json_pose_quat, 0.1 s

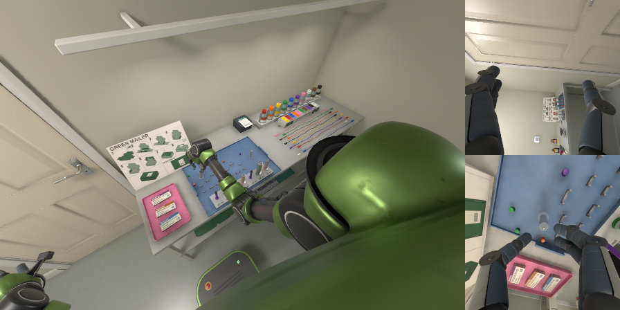R 643 -151 118, 0 -1 -100, -86 -51 1, 35, tips 0 -26 145, 12 26 146, -12 26 146. L 467 483 388, 83 56 0, 0 0 -100, 126, tips 0 75 145, 12 -74 147, -12 -74 147. Base. Head -33 52. Camera 97 -40 899, 52 -34 -78, -55 -84 0
{"right": {"position": [0.643, -0.151, 0.118], "rotation": [0.004, 0.868, -0.497, 0.000], "gripper": 0.035, "thumb": [0.000, -0.026, 0.145], "index": [0.012, 0.026, 0.146], "middle": [-0.012, 0.026, 0.146]}, "left": {"position": [0.467, 0.483, 0.388], "rotation": [0.624, -0.625, 0.332, -0.332], "gripper": 0.126, "thumb": [0.000, 0.075, 0.145], "index": [0.012, -0.074, 0.147], "middle": [-0.012, -0.074, 0.147]}, "base": [0.000, 0.000, 0.000], "head": [-0.579, 0.901]}

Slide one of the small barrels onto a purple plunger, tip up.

{"right": {"position": [0.643, -0.150, 0.110], "rotation": [0.001, 0.868, -0.497, 0.001]}}
